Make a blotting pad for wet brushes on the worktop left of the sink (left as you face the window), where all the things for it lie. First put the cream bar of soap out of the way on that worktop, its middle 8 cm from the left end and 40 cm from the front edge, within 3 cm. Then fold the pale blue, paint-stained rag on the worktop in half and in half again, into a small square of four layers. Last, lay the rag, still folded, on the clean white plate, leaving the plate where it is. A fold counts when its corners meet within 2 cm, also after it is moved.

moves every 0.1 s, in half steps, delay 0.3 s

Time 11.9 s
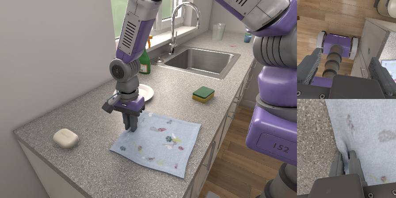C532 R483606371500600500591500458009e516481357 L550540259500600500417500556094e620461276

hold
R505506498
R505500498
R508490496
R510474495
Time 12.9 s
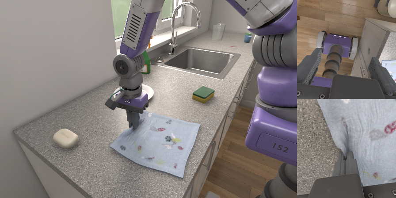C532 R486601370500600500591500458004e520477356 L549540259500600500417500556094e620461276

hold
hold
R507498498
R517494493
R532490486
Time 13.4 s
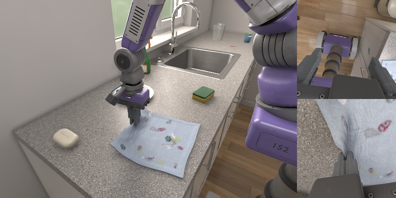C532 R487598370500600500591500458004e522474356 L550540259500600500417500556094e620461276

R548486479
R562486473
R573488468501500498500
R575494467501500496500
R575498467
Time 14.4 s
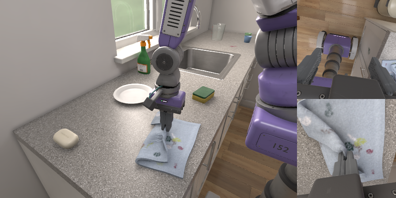C532 R515594358503600500591498458004e533464353 L550540259500600500417500556094e620461276

R548522479500500481500
R536516487501500485500
R522510491501500490522
R511506493
hold
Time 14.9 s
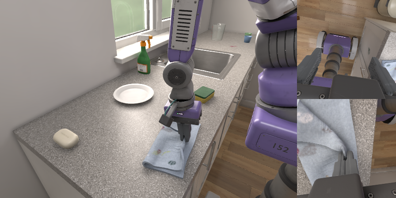C532 R529599352518598502590485458004e529467346 L549540259500600500417500556094e620461276

hold
hold
hold
R500498500
R498490499
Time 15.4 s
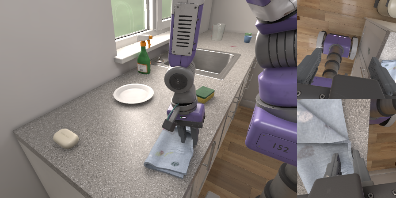C532 R531601351521598502589482458026e528469344 L550540259500600500417500556094e620461276

R496480501e519482507
R490464503
R483454505500496500500
R483462505497476501500
R485478507494454504500
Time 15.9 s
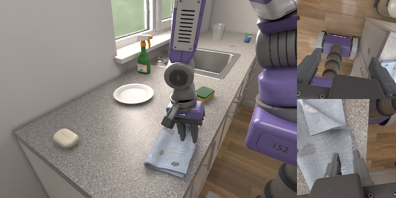C532 R530596351521598502589482458026e532465345 L549540259500600500417500556094e620461276

R487490508492440506500
R487492506492436506500
R488492504492434504500
R486494504492434504500
R485494505492436506500
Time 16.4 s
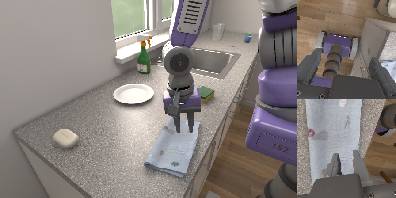C532 R526590352516599504598484492026e538461348 L549540259500600500417500556094e620461276

R485494505492436506500
R485496507492434506500
R483496507492434506500
R483496505492436506500
R483496505492438506500
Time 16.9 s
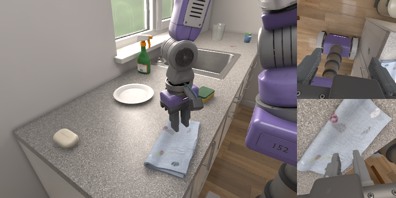C532 R522588354508600504582491557026e540459355 L550540259500600500417500556094e620461276

R488498504494450504500
R490498503495464502500
R496500501497482501500
hold
R500500500500500500500
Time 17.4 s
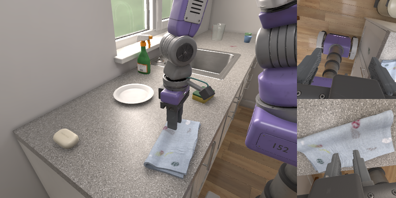C532 R518587355503600501547498588026e541458360 L550540259500600500417500556094e620461276

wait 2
R499498491500500500511
R499496478
R498492457
R496488439499500502500
R494484420
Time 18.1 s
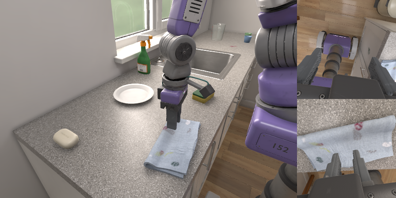C532 R518587355503600500543499591026e541458361 L550540259500600500417500556094e620461276

R494482409501500503500
R494482413501500503500
R496484427499500502500
R496490450
R497494471
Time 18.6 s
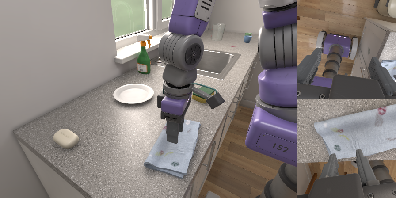C532 R516584337501600500542499591037e543457353 L550540259500600500417500556094e620461276

R498498487
hold
hold
hold
R497508503502500501500
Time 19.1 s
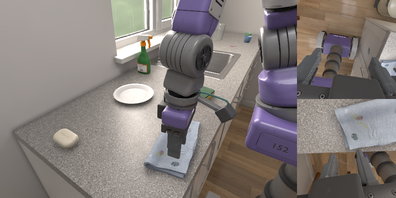C532 R516581325500600500543500591037e544457348 L550540259500600500417500556094e620461276

R490518505505500498500
R480536510510500495500
R472554513515500493500
R470566513515500493500
R475570512515500495500
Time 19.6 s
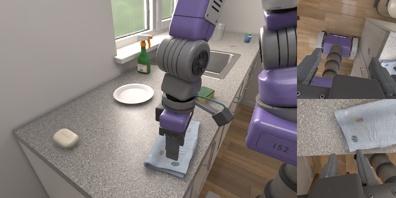C532 R514585326502600504542495590037e540460343 L550540259500600500417500556094e620461276

R484564509510500497500
R492554504
R496538501
R500524500500500500491
R502512505
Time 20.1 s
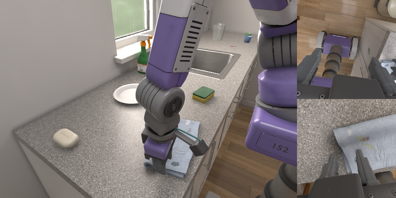C532 R508601329507599515542484589037e530472330 L549540259500600500417500556094e620461276

R504504508503500499482
R504504512
R507506515505500498473
R506504513
R504506508503500499495
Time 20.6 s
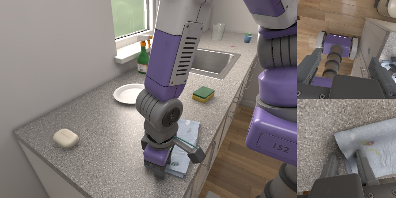C532 R508605329507599515542483589029e527476328 L550540259500600500417500556094e620461276

R504506508503500497495
R502506505503500497500
R502506505503500499500
hold
R502498505497500501500
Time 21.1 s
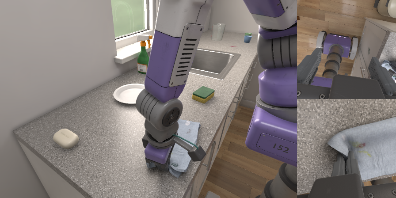C532 R509605331509598518542480589007e527477328 L550540259500600500417500556094e620461276

R504488508492500504500
R506472513487500508500
R508458513482500509500
R507460511485500507500
R504474508490500505500
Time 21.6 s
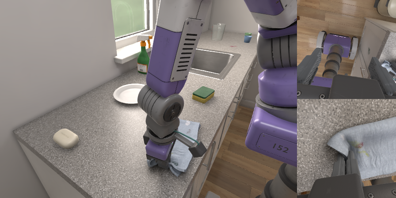C532 R510603333507599515542484589006e527475329 L549540259500600500417500556094e620461276

R501488503
hold
hold
hold
R502494505496500501500
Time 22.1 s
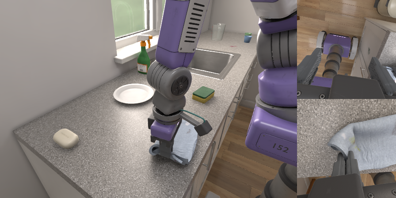C532 R511596335502600505543494590006e532467341 L549540259500600500417500556094e620461276

R504486512493500502500
R510474525488500504500
R517464536482500504500
R521458548476500502500
R526456558475502498490
R530466559474502495500
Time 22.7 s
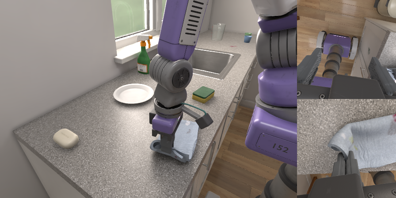C532 R512593337501600500543499590006e534464347 L549540259500600500417500556094e620461276

R529482557475502493500
R526492558475502493500
R526502560475502498500
R527514562475504504500
R526524558478504509500
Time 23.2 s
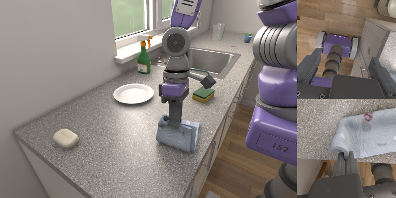C532 R519584352503598478545518588005e545458371 L550540259500600500417500556094e620461276

R523530550483502511500
R519534543491500514500e464534530
R518538538495500513500
R517540536497500516500
R514540532498500518500
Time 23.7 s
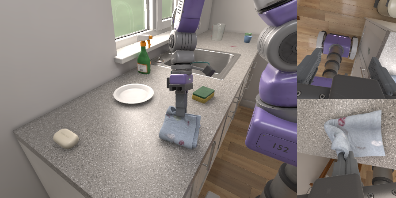C532 R526588367499591459546537581005e541462380 L550540259500600500417500556094e620461276

R510532525498500516500
R507520515499500510530
R504510508501500504500
R501502503
hold
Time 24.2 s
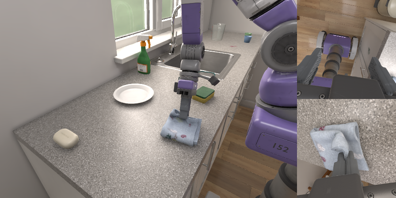C532 R530598376486589456541546579005e533472390 L550540260500600500417500556094e620461276

hold
hold
hold
R501494503
R503484503
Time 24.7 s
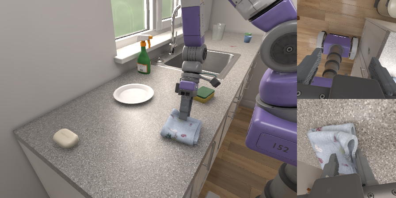C532 R531599377484588456540546579035e533474391 L550540259500600500417500556094e620461276

R505468504497500497500
R509454505497498490513
R516448502503496480500
R527450497511494468500
R533456490518492460500
R536462489521492459500
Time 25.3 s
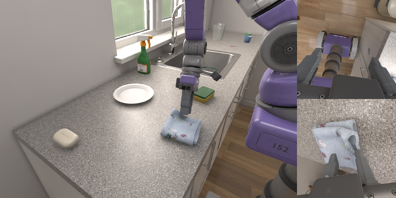C532 R532593378487588455541546579035e537468388 L550540259500600500417500556094e620461276

R529472491518494466500
R521480495514496477500
R511490500508498488500
R504496499502500494500
hold
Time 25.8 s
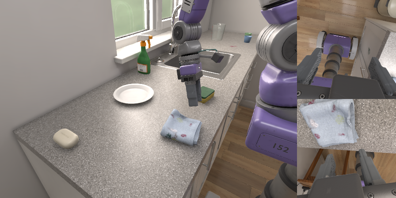C532 R540582376518593468547520586048e549457378 L550540259500600500417500556094e620461276

hold
R494510500501500503500
R488520504502500507500
R476536508502500513500
R466552511504502518500
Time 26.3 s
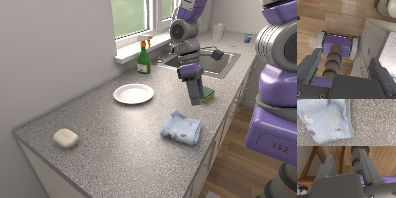C532 R541580376524593472547514587048e550456377 L549540259500600500417500556094e620461276

R464566513506502519500
R470570513505500517500
R482564509502500511500
R492552504501500504490
R497536501
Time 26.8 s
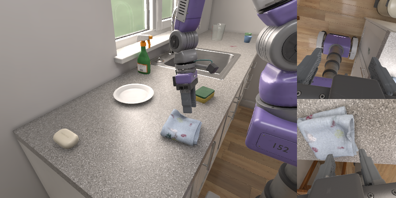C532 R534592378512596474546518587048e540463379 L550540259500600500417500556094e620461276

R499524497499500502481
R498512495497502503500
R496504492494502504490
R496502492491502507490
R495502490486502510490
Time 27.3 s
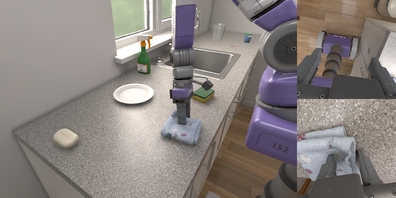C532 R532604379507597475545519587037e531473386 L549540259500600500417500556094e620461276

R495502490483504513490
R495502490478504515491
R497502490476504519494
R494500492478504522494e520522552
R496502494486502516495e516516538
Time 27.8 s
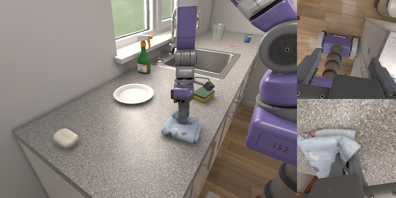C532 R531604376499594465544532584013e534474393 L550540259500600500417500556094e620461276

R497502497
R496494494
R494484492499500497500
R493466485
R492448480498500495500
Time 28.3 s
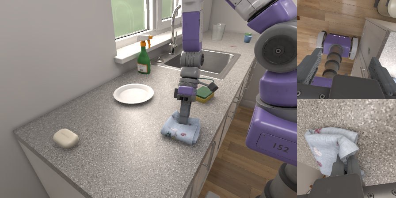C532 R530604375486586452541550577009e537478402 L550540259500600500417500556094e620461276

R492428480498500493500
R490418480496500492500
R493422485
R497436490498500495500
R498454495
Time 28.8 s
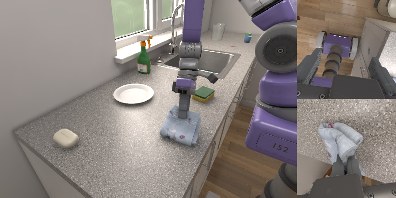C532 R528593372489587452543548577009e541467391 L550540259500600500417500556094e620461276

R499472497
R498488499
hold
R500500500498500499500
R500500500
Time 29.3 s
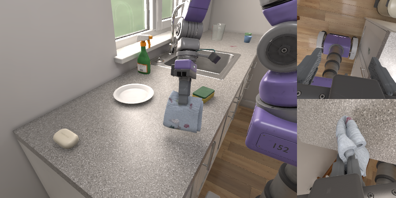C532 R527577369492587451544547576009e551457379 L550540259500600500417500556094e620461276

hold
hold
hold
hold
hold
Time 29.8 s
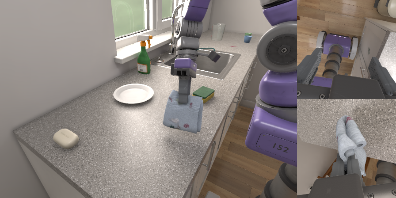C532 R527577369493586450544548576009e551457379 L550540259500600500417500556094e620461276

hold
hold
hold
hold
hold
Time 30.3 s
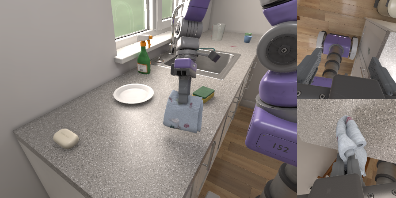C532 R527577369493586450544548576009e551457379 L550540259500600500417500556094e620461276

hold
hold
hold
hold
hold
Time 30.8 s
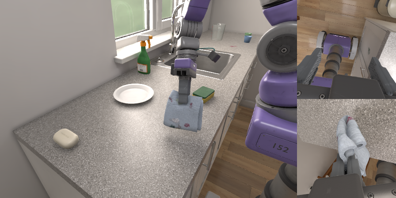C532 R527577369493586450544548576009e551457379 L550540259500600500417500556094e620461276

hold
hold
hold
R491498507
R481494517499502502500
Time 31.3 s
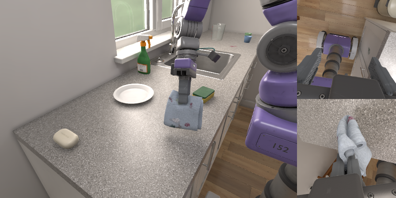C532 R527577369493586450544548576009e551457379 L550540259500600500417500556094e620461276

R468492531
R452492547
R436494560499500502500
R424496571501500504500
R420498576
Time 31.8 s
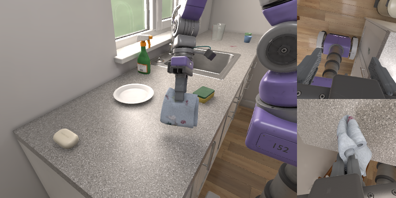C532 R523576373492586450544548576009e550457380 L550540259500600500417500556094e620461276

R420500576501502504500
R418500575501502504500
R418500577501500504500e466546541
R420502578501500504500
R422502578500502506500
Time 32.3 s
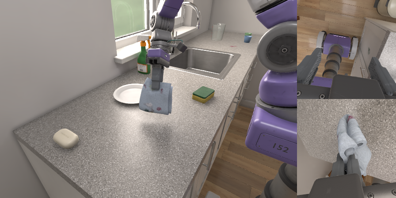C532 R504575391490586451543548576009e542465388 L550540259500600500417500556094e620461276

R422506577
R429512575501500504500
R457530568501500504500
R488546559
R509554552
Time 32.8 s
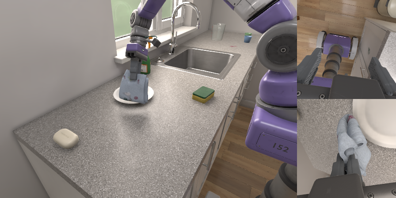C532 R482576412487586451542549576009e532480398 L550540259500600500417500556094e620461276

R518554546
R520552545
R522550546
R521548543
R519542536
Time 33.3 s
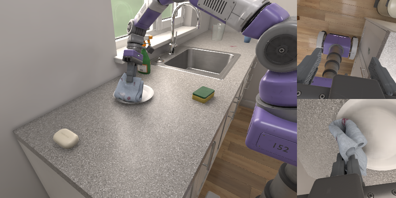C532 R479587427486586451541550576009e528496408 L550540259500600500417500556094e620461276

R513532528
R507522517500500500533
R504512508
hold
hold
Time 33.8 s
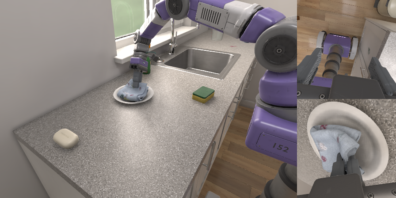C532 R484599438486586451541550576009e529509415 L550540259500600500417500556094e620461276

hold
hold
R500498500
R499490502
R502478505
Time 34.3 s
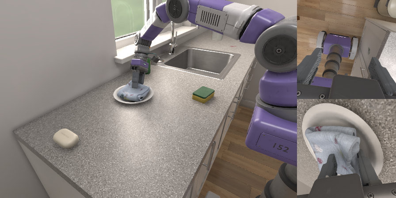C532 R484601439486586451541550576042e530511416 L550540259500600500417500556094e620461276

R506456508
R511436506504500499540
R522422493519498494540
R533414478536498489540
R540412463545498486540
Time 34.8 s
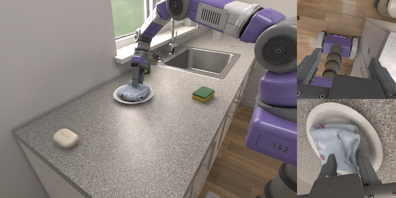C532 R485596440486586451541550576042e530507415 L549540259500600500417500556094e620461276

R544416458547498487531
R539428463543498487500
R531442471534498489500
R522460480524498492500
R513476488514498496500
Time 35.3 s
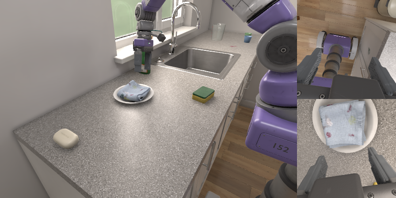C532 R493574434494598480543520588082e535475396 L550540259500600500417500556094e620461276

R506488496505500498500
hold
hold
R498502499
hold
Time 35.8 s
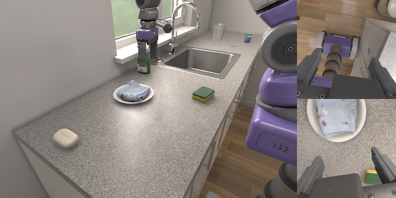C532 R499564429499600500543500591094e542463384 L550540259500600500417500556094e620461276

hold
hold
hold
hold
hold
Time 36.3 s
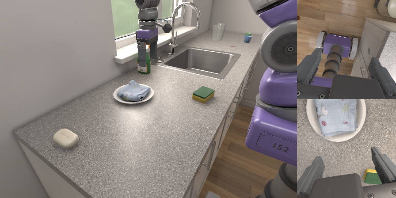C532 R499564429500600500543500590094e542463384 L550540259500600500417500556094e620461276

hold
hold
hold
hold
hold
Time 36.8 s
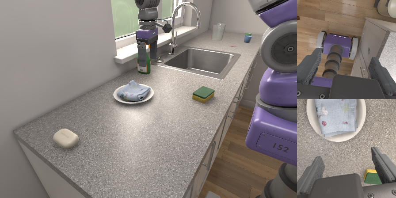C532 R499564429500600500543500590094e542463384 L550540259500600500417500556094e620461276

done
